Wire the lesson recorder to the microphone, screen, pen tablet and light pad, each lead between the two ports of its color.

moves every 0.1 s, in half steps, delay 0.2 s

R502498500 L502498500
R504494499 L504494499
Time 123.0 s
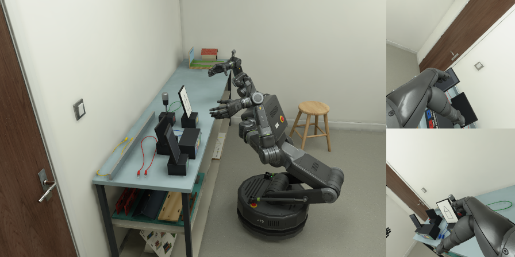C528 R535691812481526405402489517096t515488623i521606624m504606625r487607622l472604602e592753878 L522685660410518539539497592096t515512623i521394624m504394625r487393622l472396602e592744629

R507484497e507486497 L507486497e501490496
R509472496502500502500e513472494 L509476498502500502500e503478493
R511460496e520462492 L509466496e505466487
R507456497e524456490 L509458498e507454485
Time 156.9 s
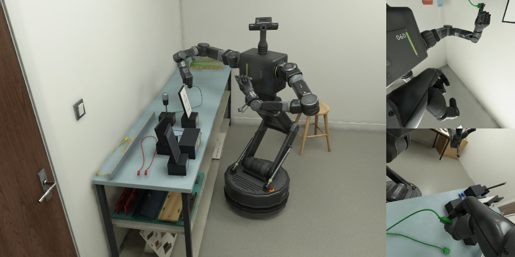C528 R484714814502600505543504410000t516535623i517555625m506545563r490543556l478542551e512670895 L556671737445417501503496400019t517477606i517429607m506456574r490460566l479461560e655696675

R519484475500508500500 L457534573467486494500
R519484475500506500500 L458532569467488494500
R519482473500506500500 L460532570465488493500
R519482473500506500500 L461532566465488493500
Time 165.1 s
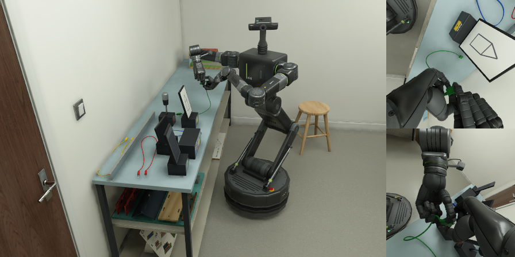C528 R507698788503600506521505402010t515528624i516564625m506544568r490541561l478540555e500674881 L507698792417493555501401489005t519468607i518440608m506456564r490457557l478458551e585693701

Rt500497500i500503500m500500502r500500502
R502488498t500494500i500505500m500500502r500500502l500500502
R504474499t500495500m500500502r500500502
R505456497l501500501
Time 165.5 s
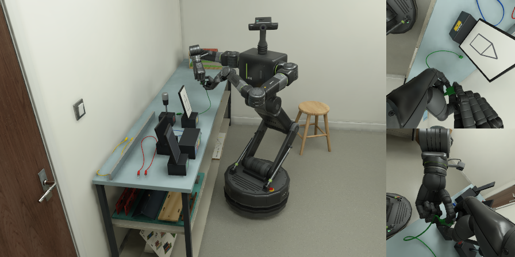C528 R507698788503600506521505402012t515528624i516566625m506544572r490541564l478540557e500674881 L507698792417493555501401489005t519468607i518440608m506456564r490457557l478458551e585693701

R498444498r500499501l501500501
R466464508503504493500r500499501
R431498521505508487500l500499501
R410522533504512480500
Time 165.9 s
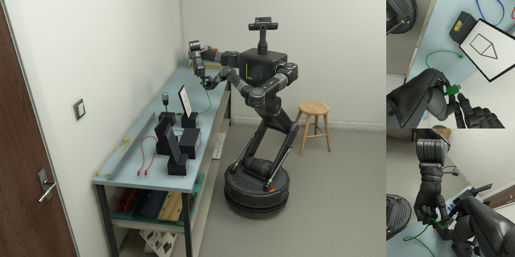C528 R505689788504600506521505402018t515524624i516569625m506544574r490540566l479540559e497673877 L507698792417493555501401489005t518468607i518440608m506456564r490457557l478458551e585693701

R408530535502512480500
R410536533502512480500
R415540530502512480500
R419548527502514478500
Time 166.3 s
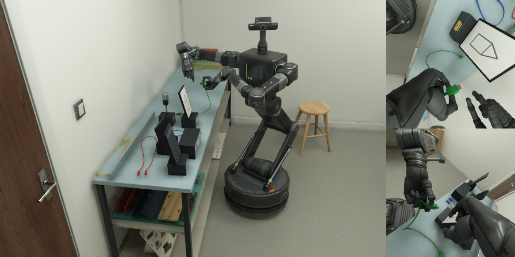C528 R489693794518598507514505401018t515524624i516569625m506544574r490540566l478539560e499674880 L507698793417493555501401489005t518468607i518440608m506456564r490457557l478458551e585693701

R424554524500514478500
R428564523500516480500
R433570522498516479500
R439574519498518479500
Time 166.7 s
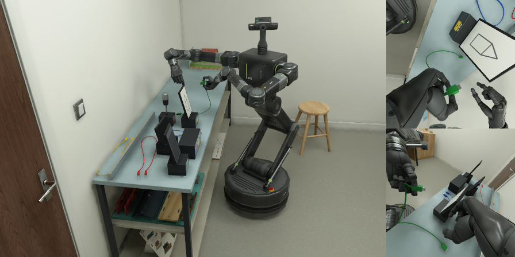C528 R472704800534594505505504400018t515524624i516569625m506544574r490540566l478539560e499676880 L507698792417493555501401489005t518468606i518440608m506456564r490457557l478458551e585693701

R446578516498518479500
R452582515496518481500e486520477 L502498498
R458586516496518481500
R464586519495520483500
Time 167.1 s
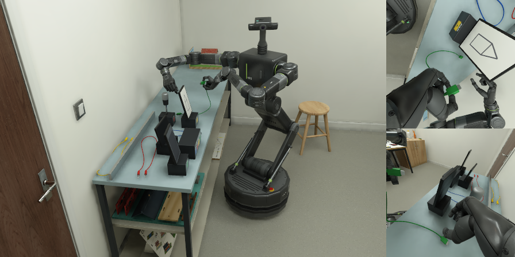C528 R459722804550587497492502400018t515524624i516569625m506544574r490540566l478539560e496682875 L507698792416493555501401489005t518468606i518440608m506456564r490457557l478458551e585693701

R467590522495520483500
R471590523495520485500
R475590524496518487500
R482574519498514491500
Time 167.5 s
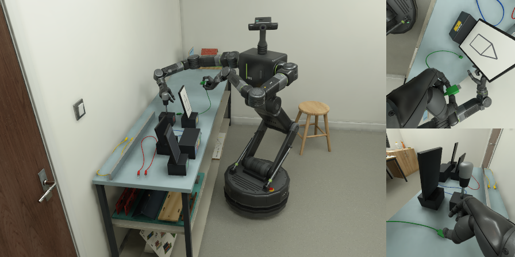C528 R452741808560579487478500402018t515524624i516569625m506544574r490540566l478539560e494689869 L507698792417493555501401489005t518468606i518440608m506456564r490457557l478458551e585693700

R487552514499510494500
R495526507498506498500
hold
hold
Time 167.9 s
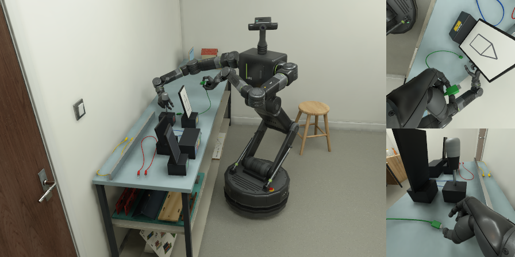C528 R448752811563575481471500404018t515524624i516569625m506544574r490540566l478539560e493694865 L507698792416493555501401489005t518468606i518440608m506456564r490457557l478458551e585693700

hold
hold
hold
hold
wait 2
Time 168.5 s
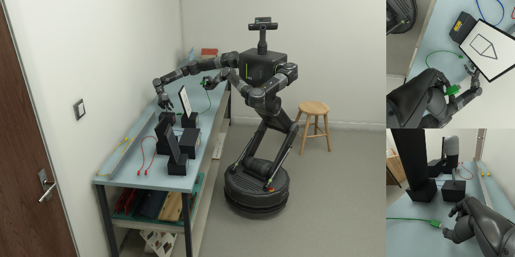C528 R448753811563576480470500405018t515524624i516569625m506544574r490540566l478539560e494695864 L507698792417493555501401489005t518468606i518440608m506456564r490457557l478458551e585693700

R517506495502504500500
R530516492502510502500
R540522492502512502500
R538522491500512502500
R533524490
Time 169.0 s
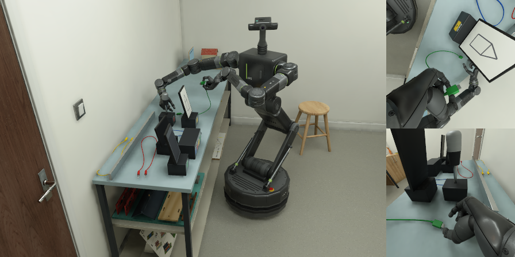C528 R452755809561576479466501406018t515524624i516569625m506544574r490540566l478539560e495694869 L507698792417493555501401489005t518468606i518440608m506456564r490457557l478458551e585693700

R524524490e505496507
R518520493
R515516495
R513512496
